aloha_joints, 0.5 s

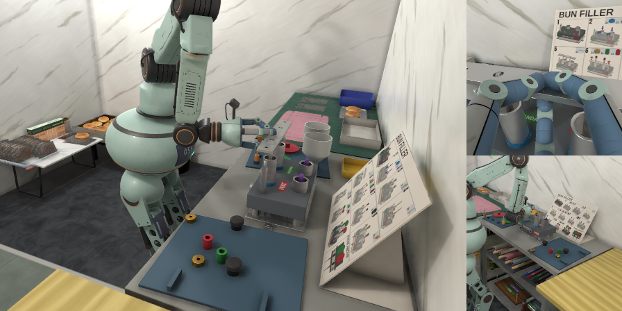R joints 44 47 139 113 98 -62, 429 -117 224, 93 37 1, 31 -75 -58, 3, tips 0 -6 145, 6 3 146, -12 8 146. Torso joints 313. Base. Camera 604 -993 543, -29 87 -41, 94 34 5
[0.769, 0.826, 2.421, 1.978, 1.704, -1.084, 0.02, 0.000, -0.006, 0.145, 0.006, 0.003, 0.146, -0.012, 0.008, 0.146, 0.313, 0.000, 0.000, 0.000]

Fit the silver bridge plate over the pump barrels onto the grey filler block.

[0.766, 0.867, 2.403, 1.977, 1.714, -1.105, 0.04, 0.000, 0.008, 0.137, -0.013, -0.007, 0.132, 0.008, -0.005, 0.133, 0.313, 0.000, 0.000, 0.000]
